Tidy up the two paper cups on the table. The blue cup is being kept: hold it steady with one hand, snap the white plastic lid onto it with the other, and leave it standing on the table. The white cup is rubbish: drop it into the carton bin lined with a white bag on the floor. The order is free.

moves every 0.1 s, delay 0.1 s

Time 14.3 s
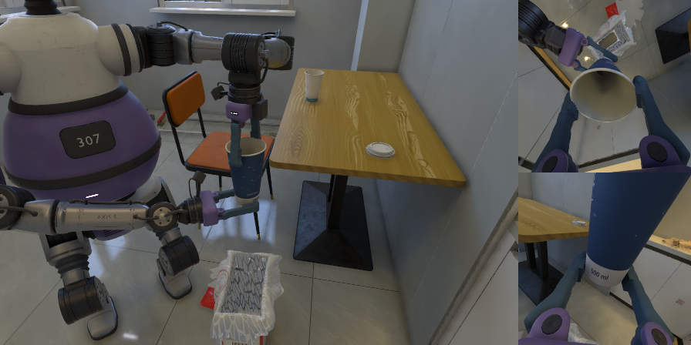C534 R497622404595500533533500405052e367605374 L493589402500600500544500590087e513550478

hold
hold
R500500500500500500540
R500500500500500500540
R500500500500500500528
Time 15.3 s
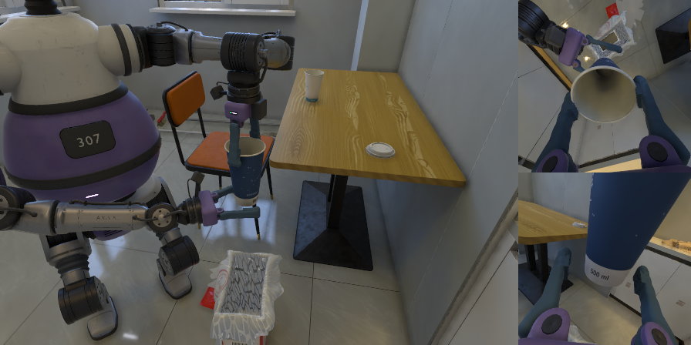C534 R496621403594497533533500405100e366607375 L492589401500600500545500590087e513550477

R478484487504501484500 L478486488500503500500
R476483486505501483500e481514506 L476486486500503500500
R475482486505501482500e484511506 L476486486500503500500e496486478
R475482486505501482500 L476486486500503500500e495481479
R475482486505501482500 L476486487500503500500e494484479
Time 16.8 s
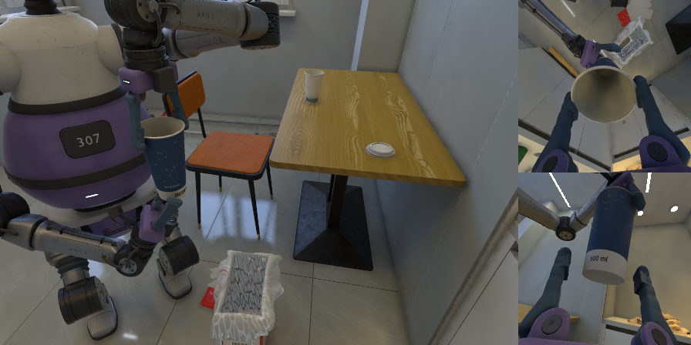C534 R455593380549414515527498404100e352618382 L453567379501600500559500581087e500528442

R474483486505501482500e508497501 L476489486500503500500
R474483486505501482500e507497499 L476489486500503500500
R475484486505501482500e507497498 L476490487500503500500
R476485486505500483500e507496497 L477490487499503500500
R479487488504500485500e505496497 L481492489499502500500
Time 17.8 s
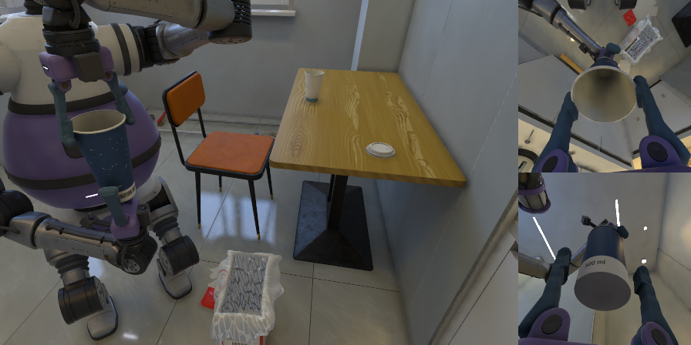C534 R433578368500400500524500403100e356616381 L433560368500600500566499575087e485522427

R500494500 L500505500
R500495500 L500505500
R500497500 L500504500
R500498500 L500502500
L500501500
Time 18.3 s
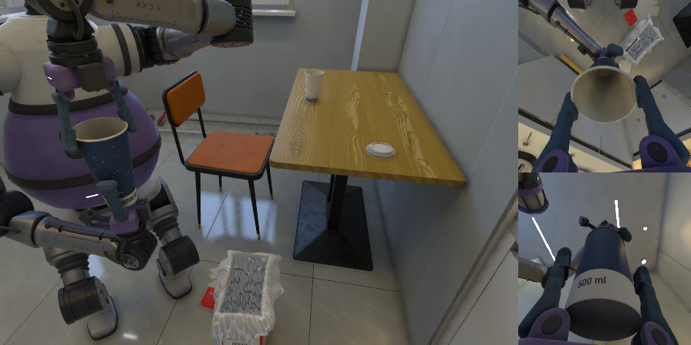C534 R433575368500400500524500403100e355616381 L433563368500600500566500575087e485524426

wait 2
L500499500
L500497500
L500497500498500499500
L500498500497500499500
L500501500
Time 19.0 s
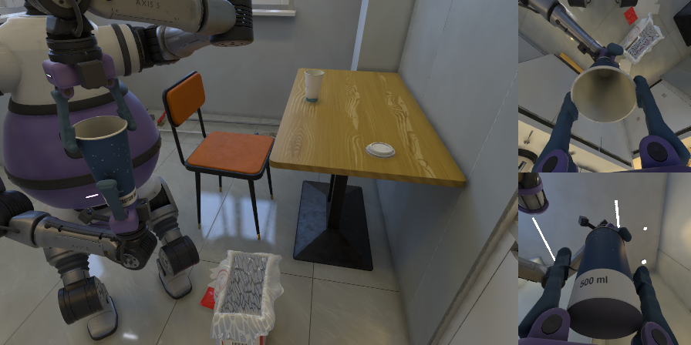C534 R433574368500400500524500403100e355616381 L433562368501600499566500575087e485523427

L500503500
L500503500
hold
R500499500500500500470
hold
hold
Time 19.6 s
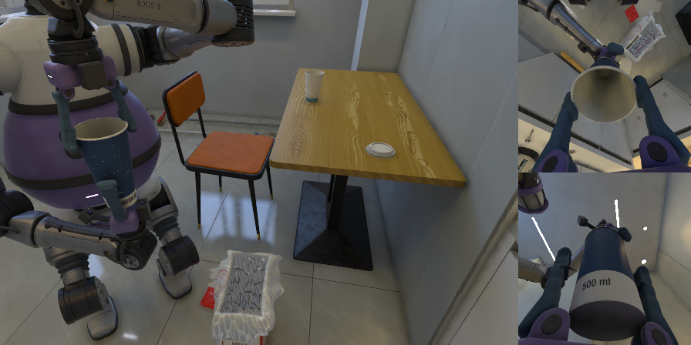C534 R433575368500400500524500403100e355616381 L433562368501600498566501575087e486524427

hold
hold
hold
L500501499500500500512
hold
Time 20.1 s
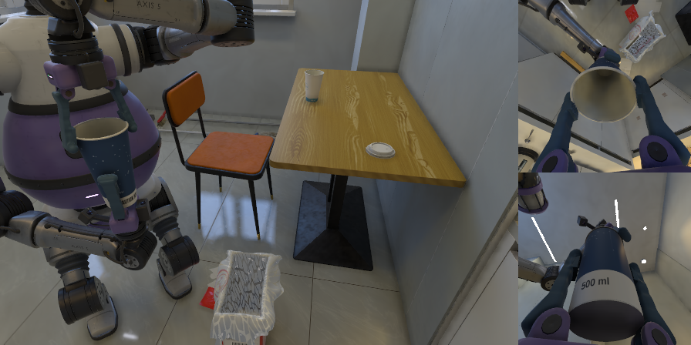C534 R433575368500400500524500403071e355616381 L433562368501600498566501575087e486524427

hold
L500500500
L500498501
L500493500
L500487500
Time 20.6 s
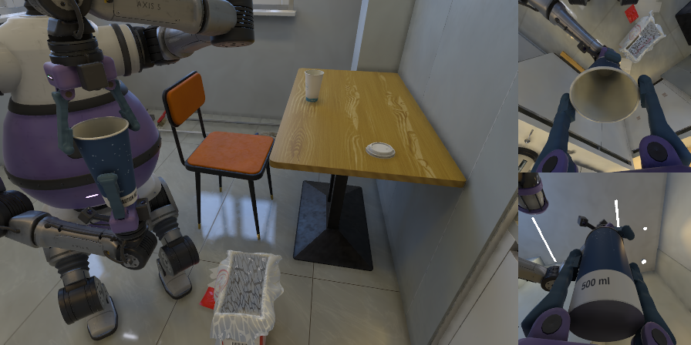C534 R433574368500400500524500403071e355616381 L433562368501600498566501575100e486524427

L500481500
L503479502e497481506
L514484510e507480517
L528490520e520491526
L539497527e529502533
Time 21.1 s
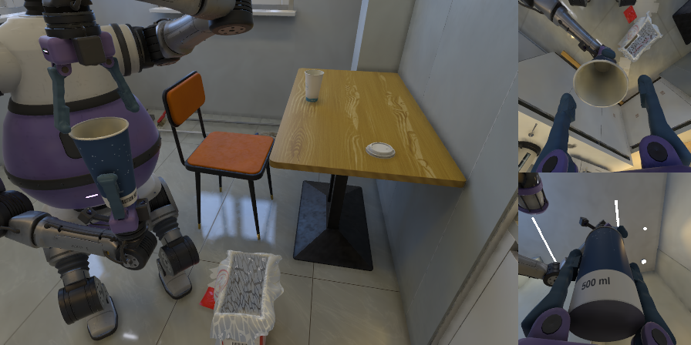C534 R433574368500400500524500403071e355616381 L436553370501600498566501575100e486517431

L543503530
L543505531500498498500e527502541
L544505531500496497500e522495545
L543504531499495497500
L544504530499494496500
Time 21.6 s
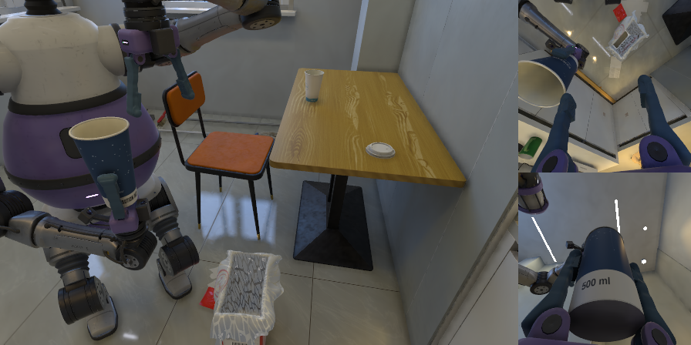C534 R433574368500400500524500403071e355616381 L459554386503600497564500577100e501517452

L544505530499494496500
L544504530499495496500
L544504531500495496500e509508542
L543505531500495496500
L543504530499494495500
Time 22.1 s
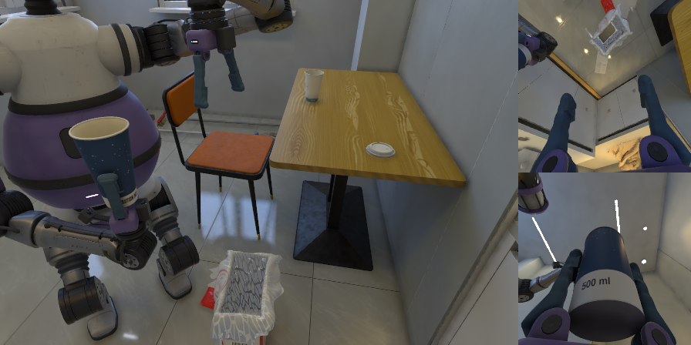C534 R433575368500400500524500403071e355616381 L483557403510599495555498583100e509523477

L544505530499494496500
L544505530499495496500
L544504531499495496500
L543504531499494496500
L543504530499494495500
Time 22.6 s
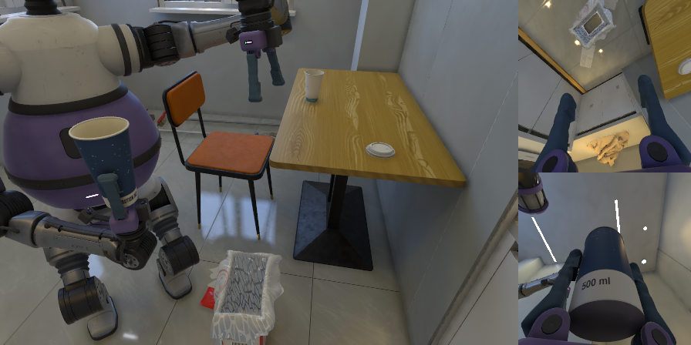C534 R433574368500400500524500403071e355616381 L508559420518598494546497589100e511532498

L544504530499495495500
L544505531499495496500
L544505531499494496500
L544504530499494496500
L543504530499495495500
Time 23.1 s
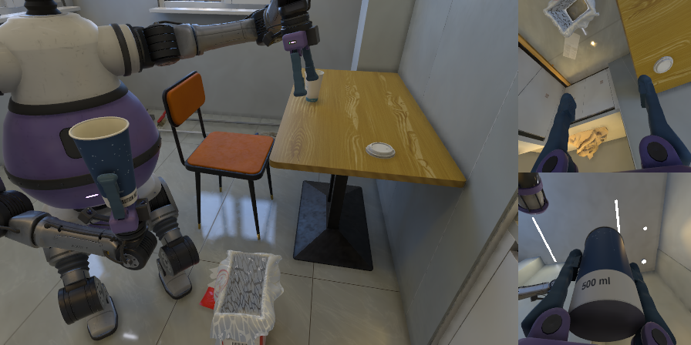C534 R433574368500400500524500403071e355616381 L532562438526596494536496593100e507539515

L543504530499495495500
L544504530498494496500
L544505530498494496500
L544505530499494495500
L543504530499495495500
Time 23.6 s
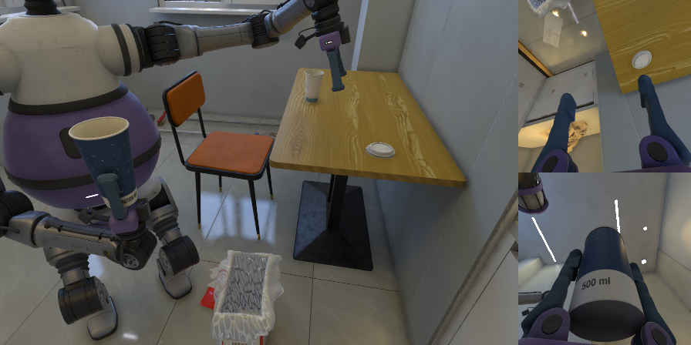C534 R433574368500400500524500403071e355616381 L557564455533594494526497597100e503544523

L544504530499495495500
L544504530498494495500
L544505529498494496500
L543507529499495496500
L541513528499495495500
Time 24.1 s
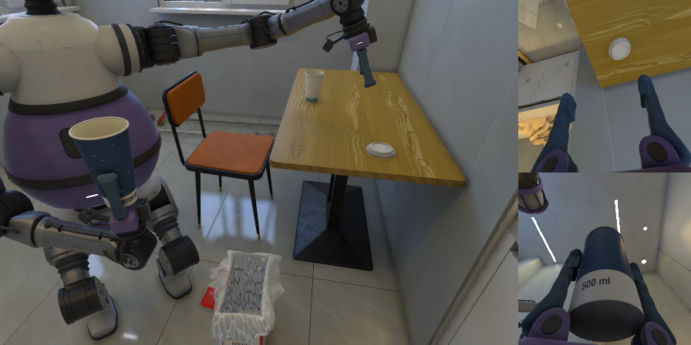C534 R433574368500400500524500403071e355616381 L581567472540591496515498599100e503544525

L538522525499494495500
L531533520498494495500
L524542514498495495500
L514547508499496496500
L506549502499497497500
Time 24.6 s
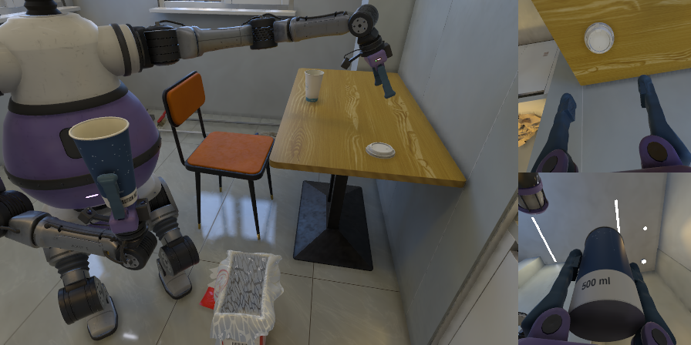C534 R433574368500400500524500403071e355616381 L600582486548588498505499600100e503545524

L501546499
L500541499
L500535499
L500530499
L499523499
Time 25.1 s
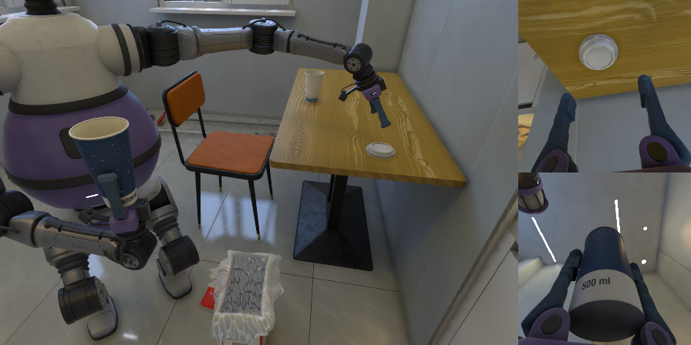C534 R433574368500400500524500403071e355616381 L601606487550587499502500600100e503548524

L500517499
L500509500
L500503500
hold
hold
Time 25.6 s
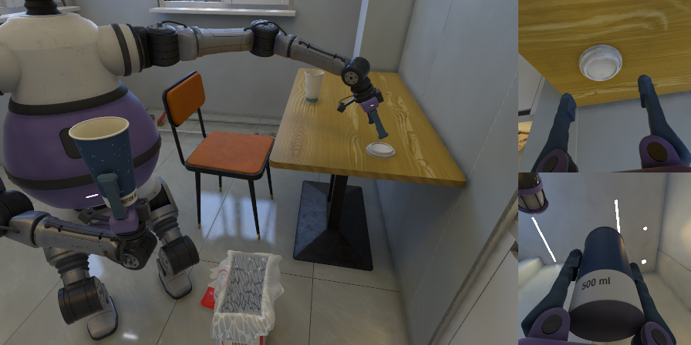C534 R433574368500400500524500403071e355616381 L601614486550587499502500600100e504549522

L507508499500500500489
L513516498
L514520498
L513520499
L509520499
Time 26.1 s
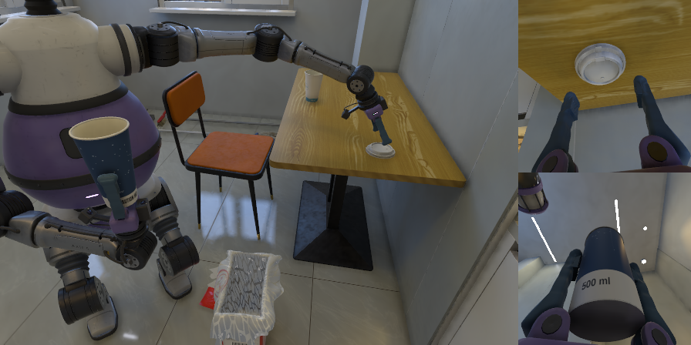C534 R433574368500400500524500403071e355616381 L607621486550587499502500600089e507551516

L505520499
L502517500
L500514500
L500511500
L500509500
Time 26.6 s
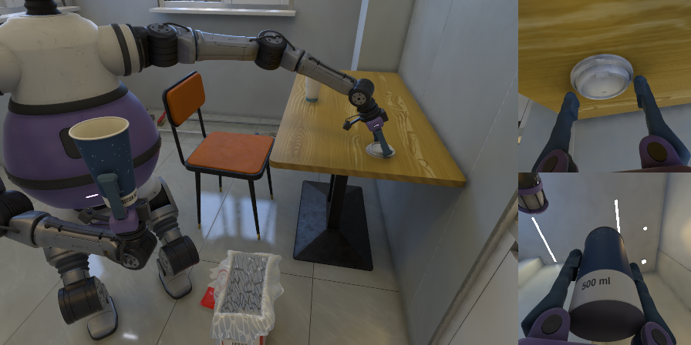C534 R433574368500400500524500403071e355616381 L608630485550587499502500600089e509555509

hold
hold
L499504500501500500490
L499504500501500500490
L499504500500500501490
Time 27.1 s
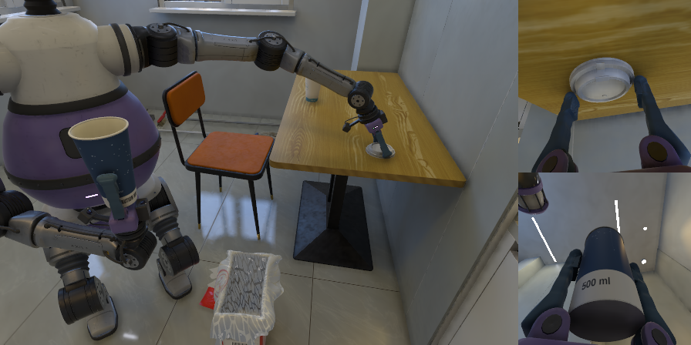C534 R433574368500400500524500403071e355616381 L609631486551586499502500600089e509556509

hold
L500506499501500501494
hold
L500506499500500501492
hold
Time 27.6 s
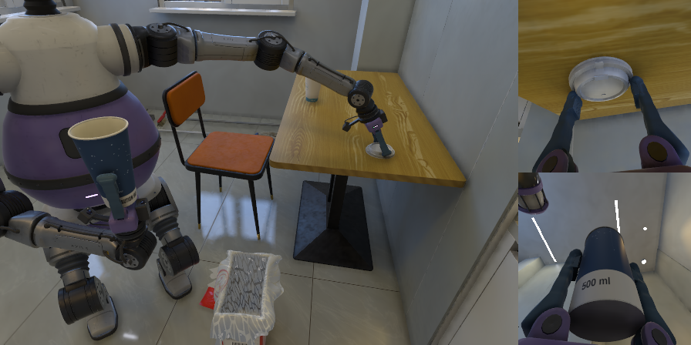C534 R433574368500400500524500403071e355616381 L608631486550586499502500600077e509556509

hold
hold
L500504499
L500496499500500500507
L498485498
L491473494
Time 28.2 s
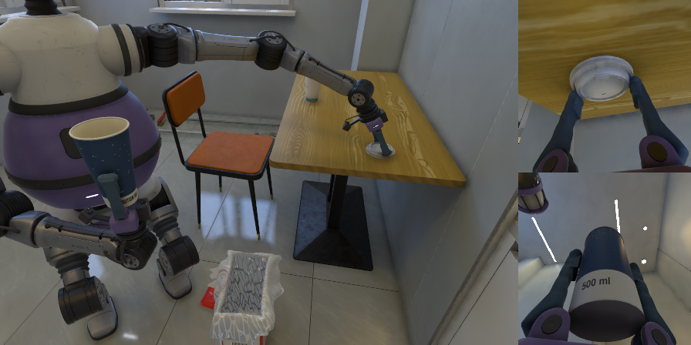C534 R433575368500400500524500403071e355616381 L608629485550587499502500600075e509555509

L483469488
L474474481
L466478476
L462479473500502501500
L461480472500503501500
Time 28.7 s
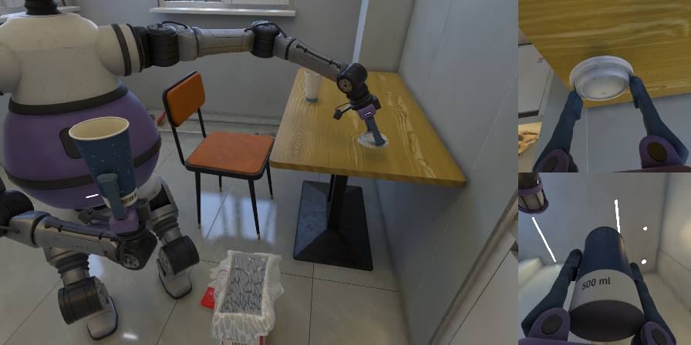C534 R433575368500400500524500403071e355616381 L595615476551586499502500600077e504549521

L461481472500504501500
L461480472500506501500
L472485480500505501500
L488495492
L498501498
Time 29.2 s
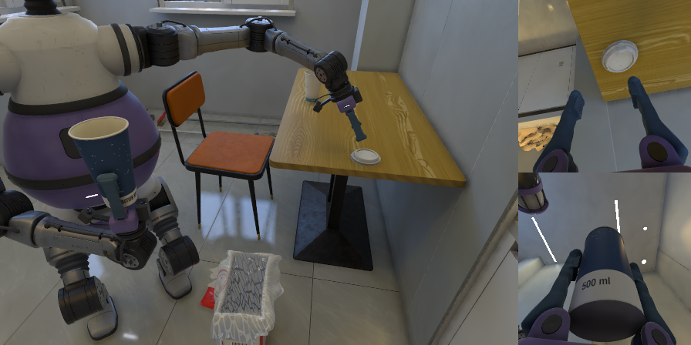C534 R433574368500400500524500403071e355616381 L577605463550586495510500599072e500547528

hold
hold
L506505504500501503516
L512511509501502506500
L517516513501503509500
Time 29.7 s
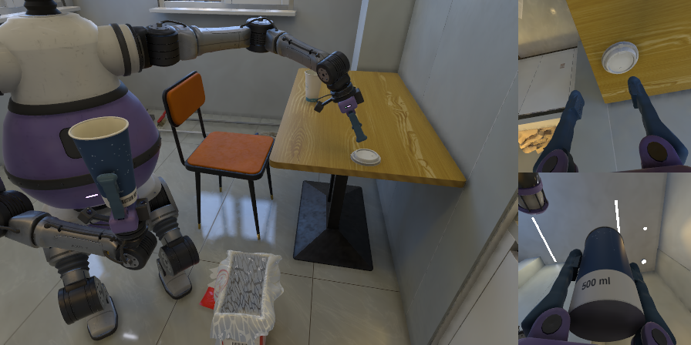C534 R433574368500400500524500403071e355616381 L578607464547588495511500599072e501547528

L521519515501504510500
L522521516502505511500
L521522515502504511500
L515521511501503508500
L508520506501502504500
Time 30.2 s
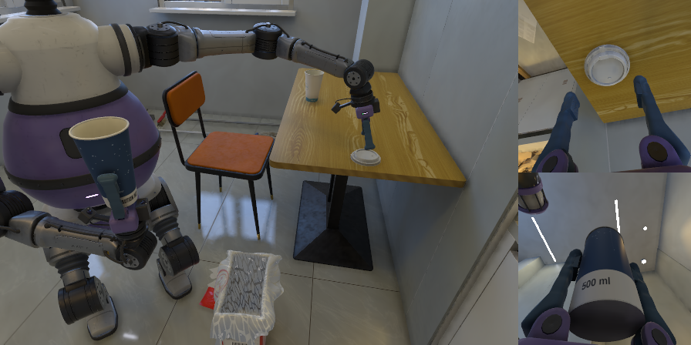C534 R433574368500400500524500403071e355616381 L590618472528596495518500598088e506550517

L504518503
L501516501
L500514500
L500513500
L500512500
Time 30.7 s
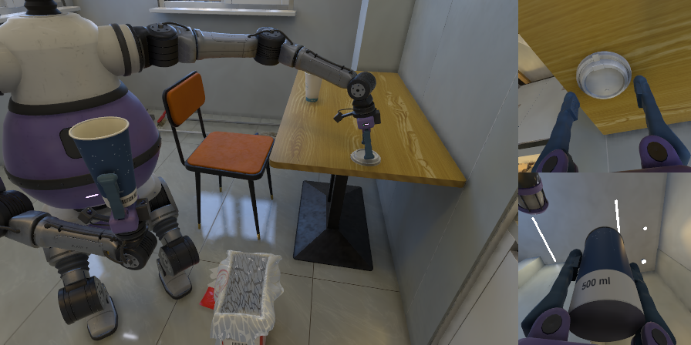C534 R433574368500400500524500403071e355616381 L591627473526596495520500598088e508553512

L500510501
L500508500
L500506500
L500503500
hold
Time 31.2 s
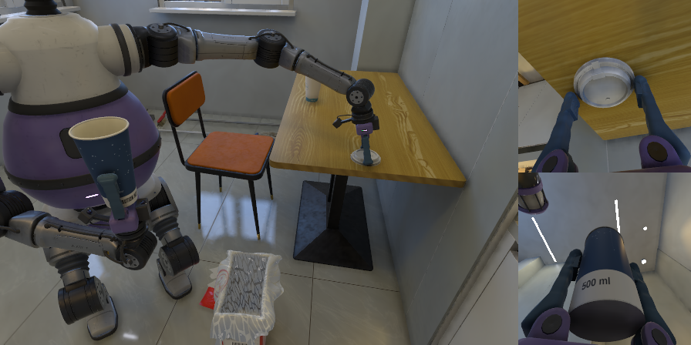C534 R433574368500400500524500403071e355616381 L591632473526596495520500598088e509554511

L500501500500500501485
hold
hold
hold
hold
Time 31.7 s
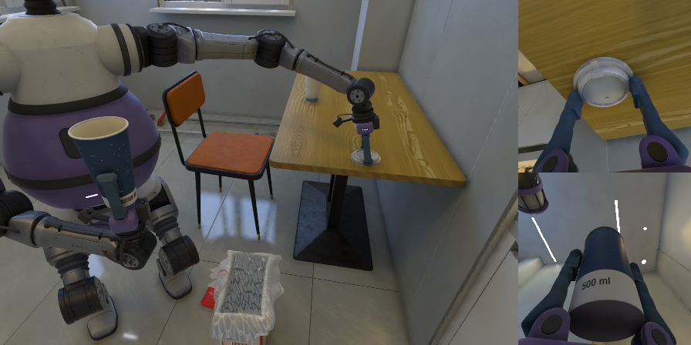C534 R433574368500400500524500403071e355616381 L591631473525597495520500598076e509554510

hold
L500502500500500500497
L499493499
L498482498
L491472494
